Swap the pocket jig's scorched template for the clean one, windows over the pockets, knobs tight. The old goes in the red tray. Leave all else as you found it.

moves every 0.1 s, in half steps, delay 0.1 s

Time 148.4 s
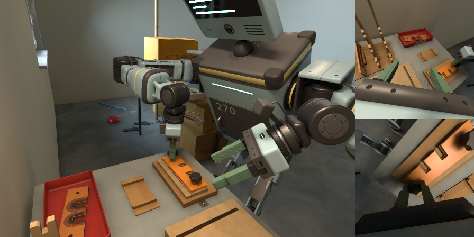C523 R499602408500600501488501401030e449539465 L521568341421560512515501599080e640547324

R500500500496614500500
R500500500496614502500
R500500500496612502500e498496504
R500500500496614502500
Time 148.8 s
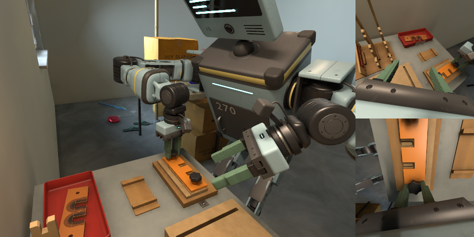C523 R499602408501600501413501451030e449539466 L521568341421560512515500599080e640547324

R500500500496614502500
R500500500496614502500e500496500
R500500500498614502500
R500500500498614502500
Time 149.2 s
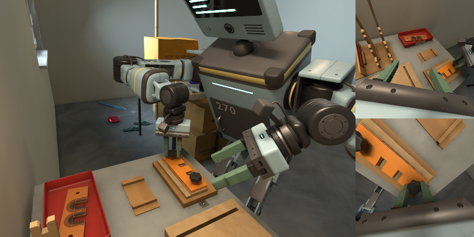C523 R499602408501600501403501522030e449539466 L521568341421560512515500599080e640547324

R500500500498614502500
R500500500498612502500e500494500
R500500500498612502500
R500500500498610502500
